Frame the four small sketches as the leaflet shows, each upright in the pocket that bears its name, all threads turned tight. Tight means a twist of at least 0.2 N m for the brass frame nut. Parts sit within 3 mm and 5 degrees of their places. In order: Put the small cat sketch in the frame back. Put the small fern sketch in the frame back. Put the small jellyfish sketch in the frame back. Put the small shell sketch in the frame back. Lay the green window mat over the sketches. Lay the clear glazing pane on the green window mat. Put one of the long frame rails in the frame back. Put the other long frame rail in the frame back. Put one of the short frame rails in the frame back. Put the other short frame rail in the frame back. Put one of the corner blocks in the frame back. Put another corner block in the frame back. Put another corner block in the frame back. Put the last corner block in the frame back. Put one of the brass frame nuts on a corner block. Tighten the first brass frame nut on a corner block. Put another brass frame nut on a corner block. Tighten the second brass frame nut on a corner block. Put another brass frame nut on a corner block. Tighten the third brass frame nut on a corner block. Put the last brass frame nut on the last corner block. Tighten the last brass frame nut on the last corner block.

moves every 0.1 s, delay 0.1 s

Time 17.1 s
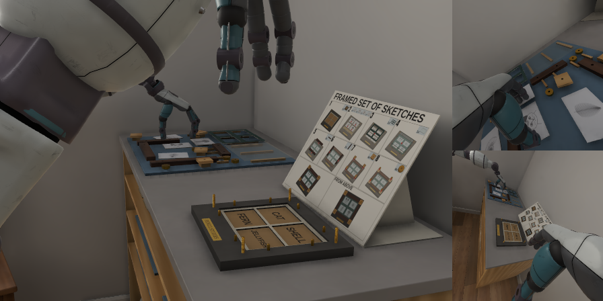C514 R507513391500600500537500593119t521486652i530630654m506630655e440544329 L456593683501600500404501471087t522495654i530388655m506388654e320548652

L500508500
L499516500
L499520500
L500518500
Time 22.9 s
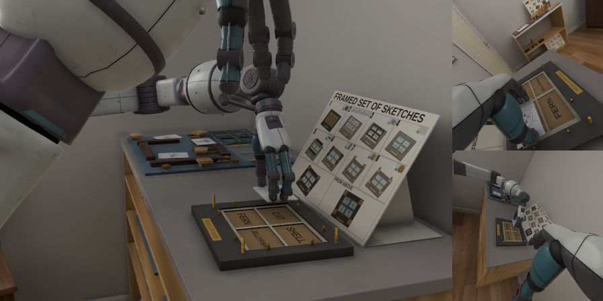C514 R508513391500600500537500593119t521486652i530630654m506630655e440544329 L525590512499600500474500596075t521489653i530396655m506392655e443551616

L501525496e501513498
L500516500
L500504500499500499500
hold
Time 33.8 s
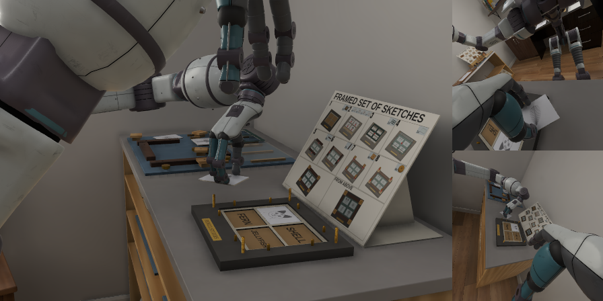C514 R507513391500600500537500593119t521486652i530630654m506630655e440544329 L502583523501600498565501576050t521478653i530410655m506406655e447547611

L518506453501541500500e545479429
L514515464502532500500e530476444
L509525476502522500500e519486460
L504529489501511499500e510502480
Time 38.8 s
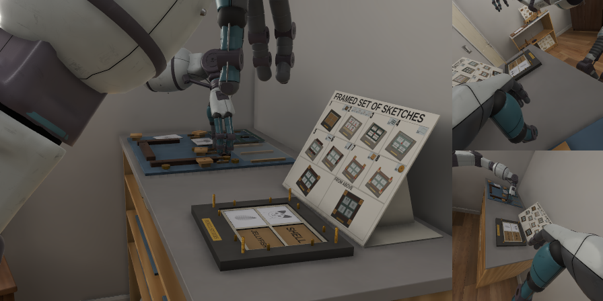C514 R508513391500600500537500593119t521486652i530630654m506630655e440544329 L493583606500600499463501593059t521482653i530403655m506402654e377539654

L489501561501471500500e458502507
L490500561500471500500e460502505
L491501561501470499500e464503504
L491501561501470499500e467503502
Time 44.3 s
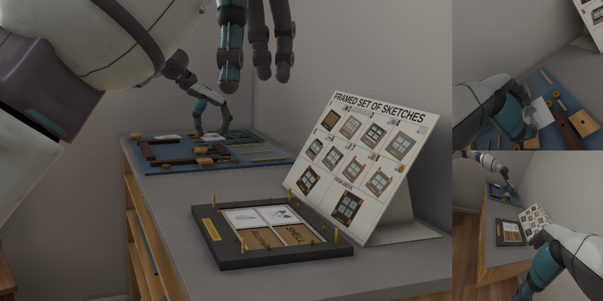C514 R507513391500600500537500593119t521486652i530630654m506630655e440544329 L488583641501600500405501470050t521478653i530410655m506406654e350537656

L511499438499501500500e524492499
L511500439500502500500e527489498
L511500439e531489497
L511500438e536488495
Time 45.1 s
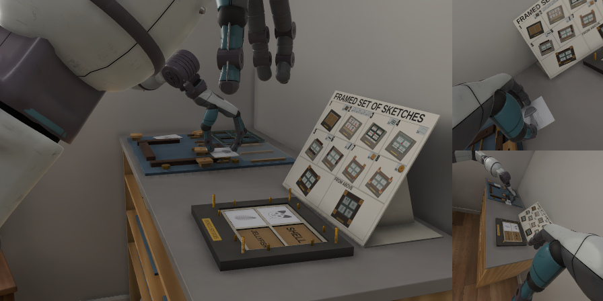C514 R507513391500600500537500593119t521486652i530630654m506630655e440544329 L498583588501600499404500472050t521478653i530410655m506406654e380528652

L511499439500501500500e549487482
L511500438500502500500e549488480
L511499438e551489476
L511500438e552488472
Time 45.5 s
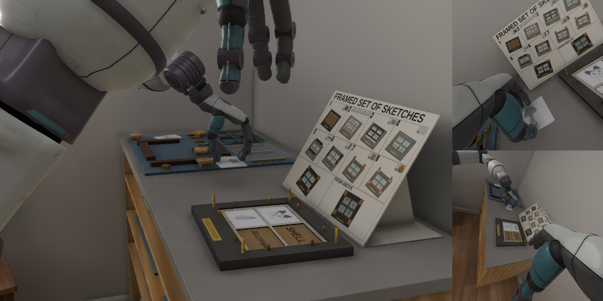C514 R507513391500600500537500593119t521486652i530630654m506630655e440544329 L503583561500600500404500473050t521478653i530410655m506406654e402523643

L511500438e551490470
L511500438499501500500e549489466
L510500438
L510499438
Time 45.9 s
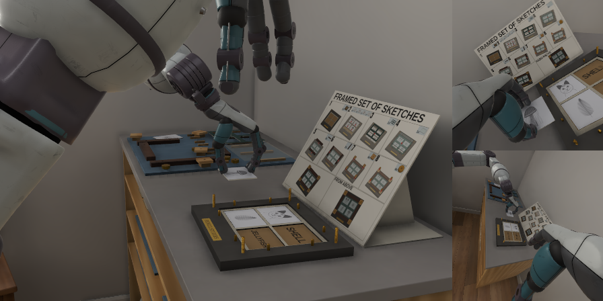C514 R507513391500600500537500593119t521486652i530630654m506630655e440544329 L507583535500600499403500474050t521478653i530410655m506406654e424518629

L511500438500501500500e546493456
L511501438e543490452
L510499438500501499500e539492452
L510500439e537497450
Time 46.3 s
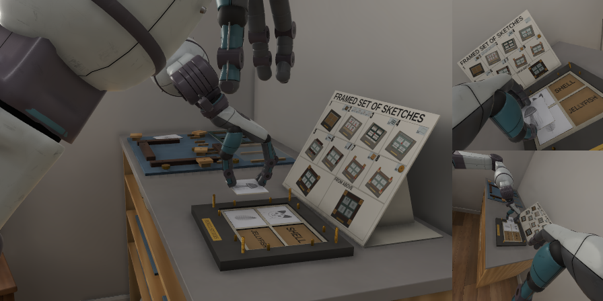C514 R507513391500600500537500593119t521486652i530630654m506630655e440544329 L512583508500600499403499475050t521478653i530410655m506406654e443515608

L510502440e534498449
L509507444500501500500e530501451
L507516458e523508462
L505525473e516514477
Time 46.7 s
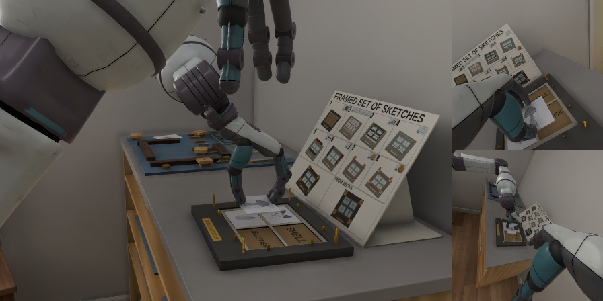C514 R507513391500600500537500593119t521486652i530630654m506630655e440544329 L516586485499600500403499476050t521478653i530410655m506406654e456516588

L502529487499501499500e510516489
L501525496e506514495
L500516500
hold
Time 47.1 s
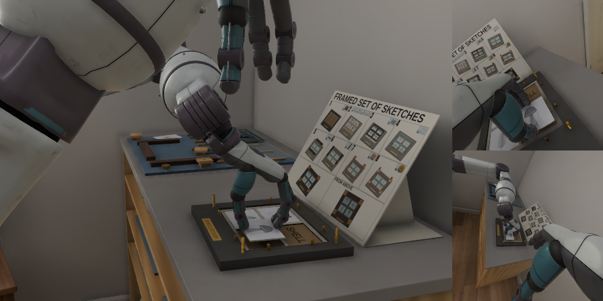C514 R507513391500600500537500593119t521486652i530630654m506630655e439543329 L517596481500600499403500476050t521478653i530410655m506406654e460521585

hold
hold
hold
L499501501
L499502501
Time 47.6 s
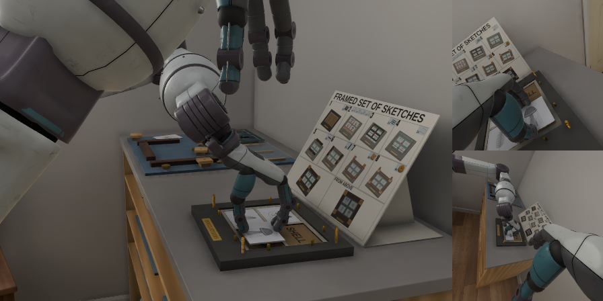C514 R507513391500600500537500593119t521486652i530630654m506630655e439544329 L517596481500600499403500477050t521478653i530410655m506406654e460522585

L499503501
L500504500
L500505500
L500505500
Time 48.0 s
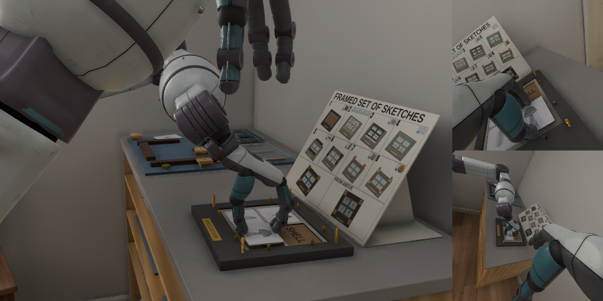C514 R507513391500600500537500593119t521486652i530630654m506630655e439544329 L517598482500600499403500477050t521478653i530410655m506406654e460523585

hold
hold
hold
Lt501494500i500503500
Lt501498500i500499500m500499500
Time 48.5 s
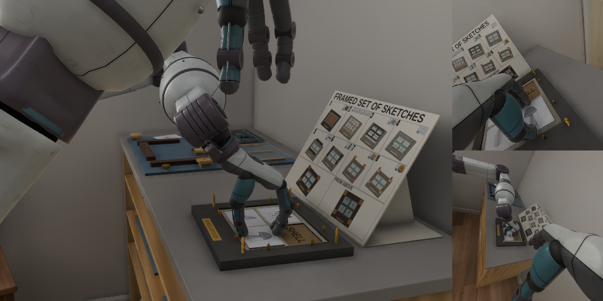C514 R507513391500600500537500593119t521486652i530630654m506630655e439544329 L517599482500600499403500477050t521478653i530410655m506406654e460523585

Lt500502500i500494500m500497500
Lt500503500i500493500m500496500
Lt500504500i500494500
hold
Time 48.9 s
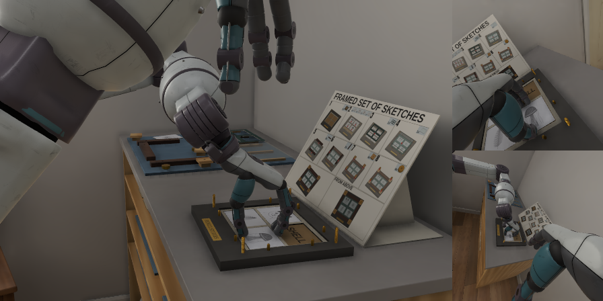C514 R507513391500600500537500593119t521486652i530630654m506630655e439544329 L517599482500600499403500477056t521480653i530404655m506403654e460523585

hold
hold
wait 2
L500487500
L499473503500499500500e495484501
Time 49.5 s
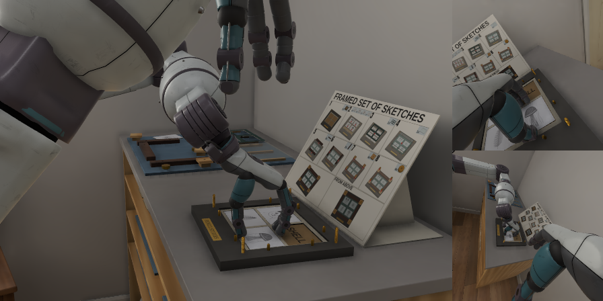C514 R508513391500600500537500593119t521486652i530630654m506630655e439544329 L517597482500600499403500477059t521481653i530403655m506402654e460522586

L495463516500496500500e488477511
L490462531500493500500e482478522
L485475547500489500500e477484533
L482490557500487501500e474491539
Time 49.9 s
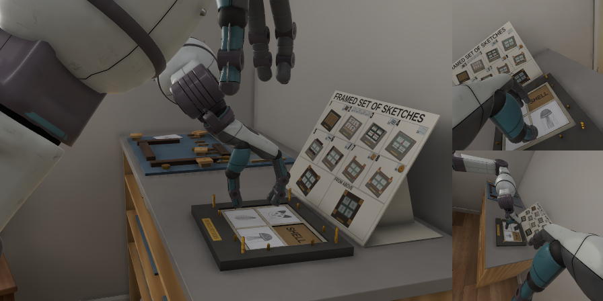C514 R507513391500600500537500593119t521486652i530630654m506630655e440544329 L513583493501600499406500467059t521482653i530402655m506402654e452514595

L481499561500486501500e472497542
L481500562500486501500e469499543
L481501562501486501500e468501541
L480501561501486501500e467502538
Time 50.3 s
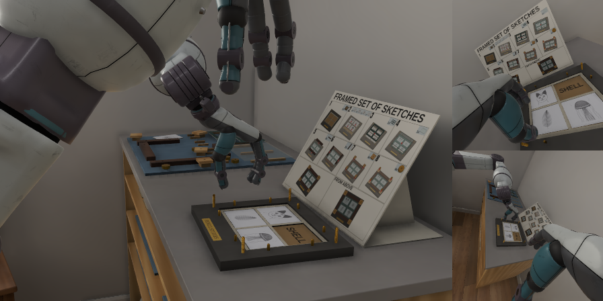C514 R507513391500600500537500593119t521486652i530630654m506630655e440544329 L504583520501600498414500449059t521482653i530402655m506402654e439513613

L481500561501486501500e465501536
L481500562501486501500e462502536
L481501562501486501500e460503535
L480501562501486501500e459504532
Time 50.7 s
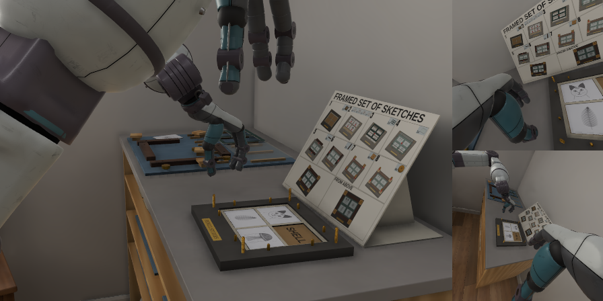C514 R507513391500600500537500593119t521486652i530630654m506630655e440544329 L496583546501600499426500432059t521482653i530402655m506402654e422514629

L480500562500486501500e456505531
L480501562500486501500e455507529
L480500561501486500500e455507526
L480501561501486500500e455508523
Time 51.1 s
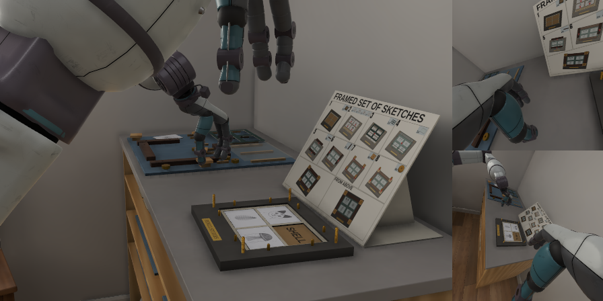C514 R507513391500600500537500593119t521486652i530630654m506630655e440544329 L487583572501600498442499419059t521482653i530402655m506402654e402517642

L480501561501486501500e455509521
L481500562501486501500e456510518
L481500562501486501500e457512516
L480500561501486500500e457513514
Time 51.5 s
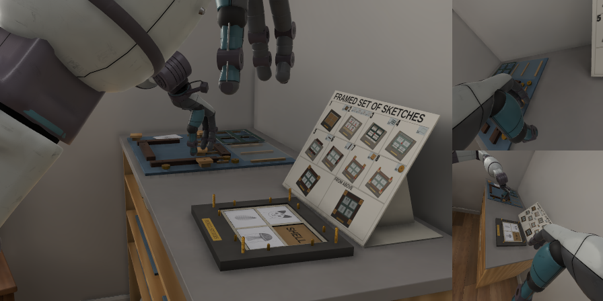C514 R507513391500600500537500593119t521486652i530630654m506630655e440544329 L479583598500600499460499408059t521482653i530402655m506402654e382522650

L480500560501486500500e458512512
L480501561501486500500e460511509
L481501561501486500500e463512507
L481500561500486500500e466512505
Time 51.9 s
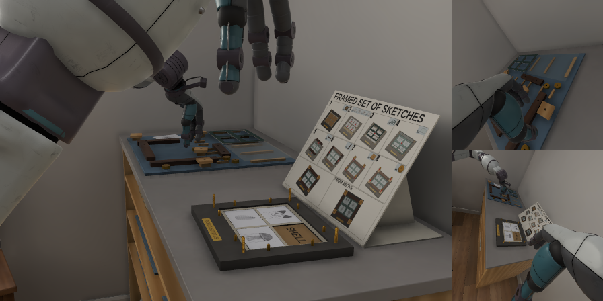C514 R507513391500600500537500593119t521486652i530630654m506630655e440544329 L470583624501600499480499402059t521482653i530402655m506402654e364527655

L481500560500486501500e470512504
L480500560501486501500e472511503
L480501560501486500500e474511502
L481500561501486500500e477508501
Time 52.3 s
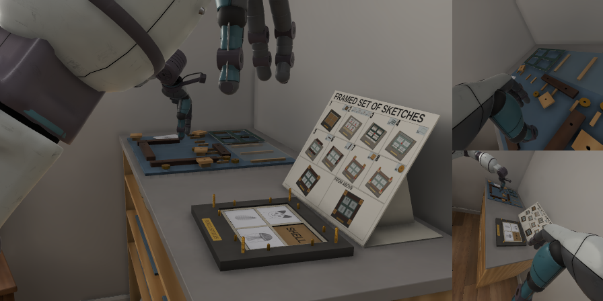C514 R507513391500600500537500593119t521486652i530630654m506630655e440544329 L462583650501600498501498400059t521482653i530402655m506402654e351532656

L481501561501486500500e482506500
L481501560501486500500e485506500
L481500560502486500500e488506500
L481500560502487500500e491505500
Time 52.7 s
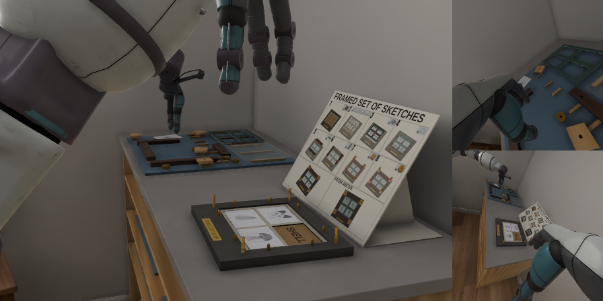C514 R507513391500600500537500593119t521486652i530630654m506630655e440544329 L453583676501600498521498402059t521482653i530402655m506402654e344535656

L480500560501487500500e494504500
L480499561501486500500e497502500
L481500561501486500500e502499500
L482502558502487500500
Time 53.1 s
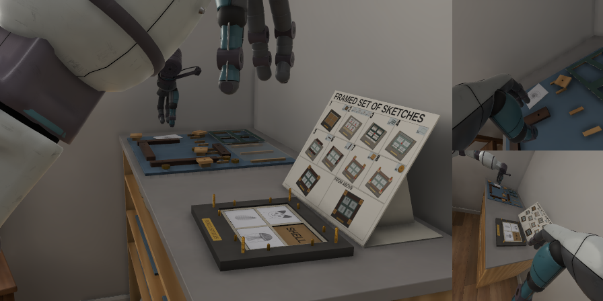C514 R507513391500600500537500593119t521486652i530630654m506630655e440544329 L444583702501600498541497409059t521482653i530402655m506402654e342536656

L485508550502489500500
L488515540502491500500
L493521524502494500500
L498523510
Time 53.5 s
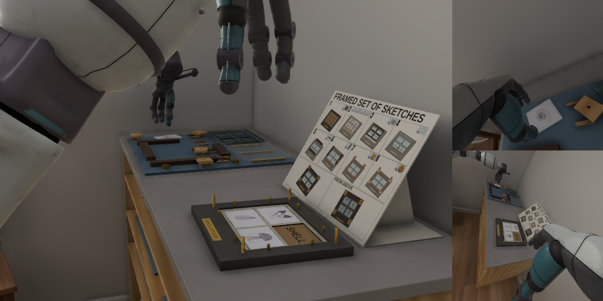C514 R507513391500600500537500593119t521486652i530630654m506630655e440544329 L438589720501600499553498415059t521482653i530402655m506402654e345538656

L501516502
L501506500
L501500500500500500500
hold
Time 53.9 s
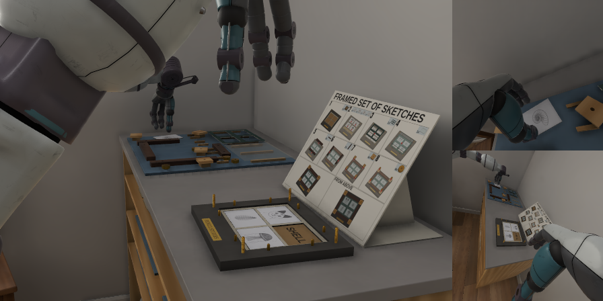C514 R507513391500600500537500593119t521486652i530630654m506630655e440544329 L439593721501600499553499415059t521482653i530402655m506402654e345539656

hold
L500501500
L500509499
L500517499
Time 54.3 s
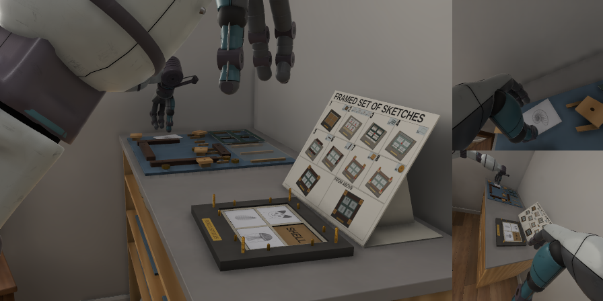C514 R507513391500600500537500593119t521486652i530630654m506630655e440544329 L439594720501600499553499415059t521482653i530402655m506402654e345539656

L500520500
L500518500
hold
L500501500
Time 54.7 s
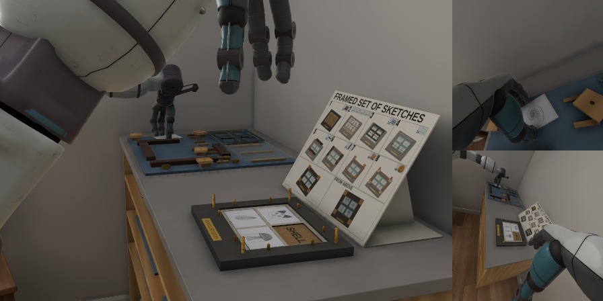C514 R507513391500600500537500593119t521486652i530630654m506630655e440544329 L439601720501600500553499415059t521482653i530402655m506402654e345541657

L500500500
Lt500497500i500502500m500502500
L500501500t500493500i500505500m500505500
Lt500494500
Lt500495500i500506500m500505500
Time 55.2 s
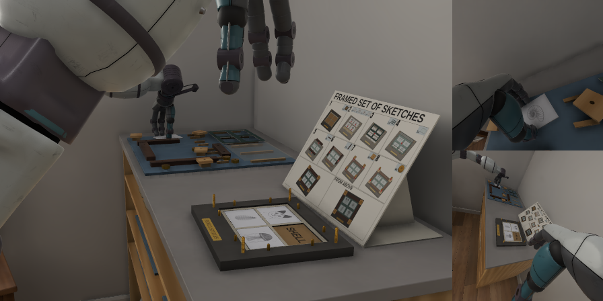C514 R507513391500600500537500593119t521486652i530630654m506630655e440544329 L439600720501600499553499415053t521478653i530405655m506404655e345541657

Lt500501500i500506500m500501500
Li500506500
Li500506500
Li500502500
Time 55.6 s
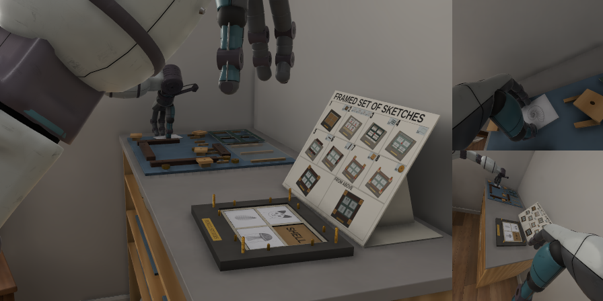C514 R507513391500600500537500593119t521486652i530630654m506630655e440544329 L439600720501600500553499415050t521478653i530410655m506405654e345541657

Lt500496499i500504499m500502499
Lt501493499i500505498
Li500505499
hold
Lm500503500
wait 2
L500491500
L500480499
L501473498
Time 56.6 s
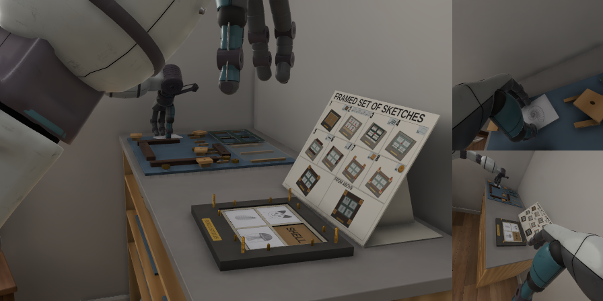C514 R507513391500600500537500593119t521486652i530630654m506630655e440544329 L439598720501600499553499415050t521478653i530410655m506406655e345540656

L502472495
L505473489500502500500
L508477481500505500500
L514485466500509500500e497494499
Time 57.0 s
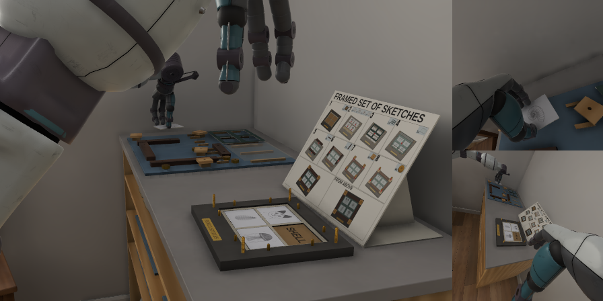C514 R507513391500600500537500593119t521486652i530630654m506630655e440544329 L440586717502600499551499414050t521478653i530410655m506406655e344538656

L520492452500512501500e497494499
L523496445500513501500e501498500
L524499443499513500500e504498500
L524501443499513500500e506496500
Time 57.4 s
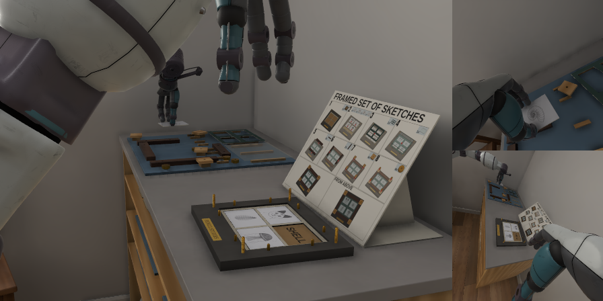C514 R507513391500600500537500593119t521486652i530630654m506630655e440544329 L449583696501600501536500407050t521478653i530410655m506406655e344537656

L524501443499513500500e511495500
L524501442499514500500
L525501442498514500500
L524501442498513500500e519495500
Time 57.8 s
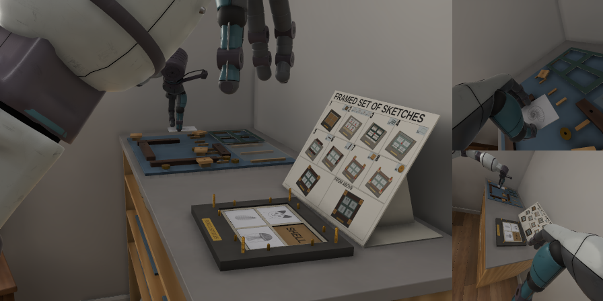C514 R507513391500600500537500593119t521486652i530630654m506630655e440544329 L459583672501600501516500401050t521478653i530410655m506406655e350535656

L524500442499513500500e522492499
L524500442499514500500e525491498
L525501442499514501500e530491497
L525500442499514500500e531490496
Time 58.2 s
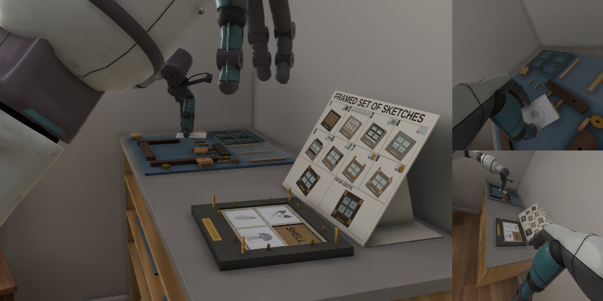C514 R507513391500600500537500593119t521486652i530630654m506630655e440544329 L469583647501600500496500400050t521478653i530410655m506406655e360532656

L525500442499513500500e534491495
L524500442499513500500e535491494
L524500442499514500500e536490492
L524500442499514500500e538490490
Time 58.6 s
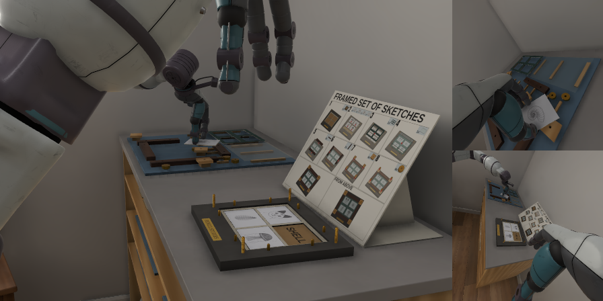C514 R507513391500600500537500593119t521486652i530630654m506630655e440544329 L480583622500600500476500403050t521478653i530410655m506406655e376527653

L524501443499513500500e539492489
L524501443499513500500e540492487
L523500443499514500500e541492484
L524499442499514499500e541492482
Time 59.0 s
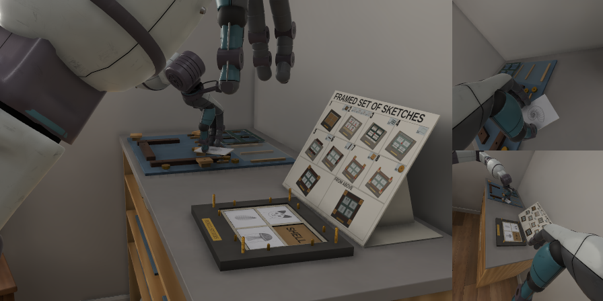C514 R507513391500600500537500593119t521486652i530630654m506630655e440544329 L490583597500600500457500410050t521478653i530410655m506406655e394523647

L524500442499513499500e542494480
L524500443499513500500e542495478
L524499443499514500500e541495476
L523500443500514500500e540496475
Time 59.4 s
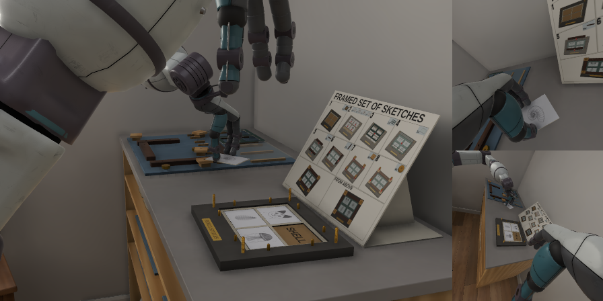C514 R507513391500600500537500593119t521486652i530630654m506630655e440544329 L500583572500600499440499420050t521478653i530410655m506406655e413520637

L523501443500513499500e539496473
L523500443499513499500e538496470
L524499442499514499500e536496469
L524499442499514499500e536498466
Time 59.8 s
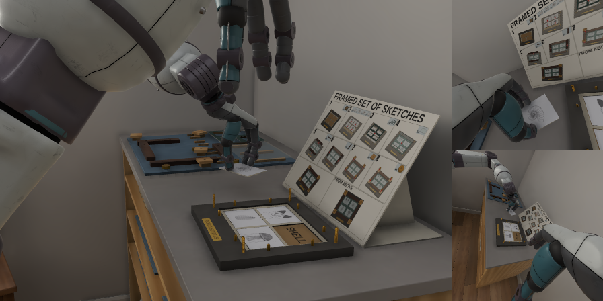C514 R507513391500600500537500593119t521486652i530630654m506630655e440544329 L510583547500600500425499434050t521478653i530410655m506406655e430518624

L523501443499513500500e535501465
L524500443499513500500e533502465
L524500443499514499500e530500464
L523500443500514499500e528501464
